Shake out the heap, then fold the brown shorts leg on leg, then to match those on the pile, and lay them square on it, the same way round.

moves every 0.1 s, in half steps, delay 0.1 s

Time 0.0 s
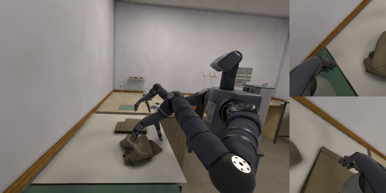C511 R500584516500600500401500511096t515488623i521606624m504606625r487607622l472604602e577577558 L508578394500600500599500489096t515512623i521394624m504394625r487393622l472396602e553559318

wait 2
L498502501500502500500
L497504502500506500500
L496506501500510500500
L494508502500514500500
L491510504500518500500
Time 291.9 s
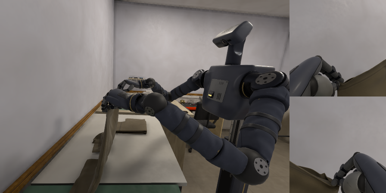C511 R465544469437573475428432485000t509554618i520540620m504561628r488549621l473551609e559557542 L471544382450570551570567477000t510449620i521445626m504441628r487453622l472451609e577564332

R547544505501494494500 L547544505497498495500
R547546505501494494500 L546546503497500495500
R546546503504494495500 L546546503
R546546503504494495500 L547546502498500497500
R545544506502494496500 L547546502498500494500
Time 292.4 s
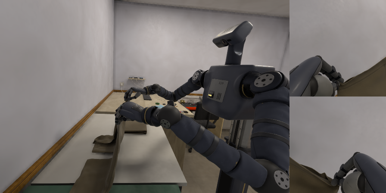C511 R477556470441576473426436480000t509554618i520540620m504561628r488549621l473551609e571558549 L482556383452573549572565476000t510449620i521445626m504441628r487453622l472451609e590570329

R547546505502494496500 L546546503498500494500
R545546506502494496500 L546546503498498497500
R544546504502494496500 L546546503498498497500
R544548504502492496500 L546546503497500495500
R544548504504490495500 L544548504497500495500
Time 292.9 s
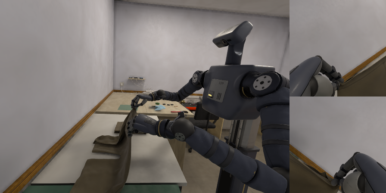C511 R489569471445578471425439474000t509554618i520540620m504561628r488549621l473551609e584558553 L495568383455576547575561475000t510449620i521445626m504441628r487453622l472451609e604574327

R544548504504490495500 L543548502498500497500
R542548505502492496500 L543548502498500497500
R542548505502492496500 L544548504498500497500
R544548504502490496500 L546548503498500497500
R542548505502490496500 L544548501497498495500
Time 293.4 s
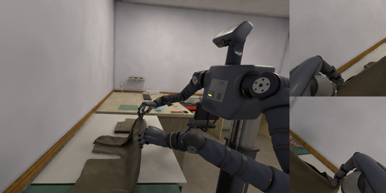C511 R501582472451581468426442466000t509554618i520540620m504561628r488549621l473551609e595556557 L507582384457578546577558474000t510449620i521445626m504441628r487453622l472451609e618576326

R542550505502492496500 L543548502
R542550505502492496500 L543550502498500497500
R542548505502490496500 L543548502498500497500
R542548505502490496500 L543548502497500495500
R545548506502492496500 L544548504497500495500
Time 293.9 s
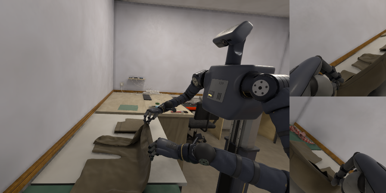C511 R513595473457583466427445459000t509554618i520541620m504561628r488549621l473551609e605555557 L518595385459580543579555473000t510449620i521445626m504441628r487453622l472451609e630575326

R545548506502492496500 L544548504498500497500
R545548506502490499500 L546546503498500497500
R543548507499488503500 L544548501497500495500
R543546507498488504500 L544546501496502493500
R545548506497488502500 L546546503496502493500
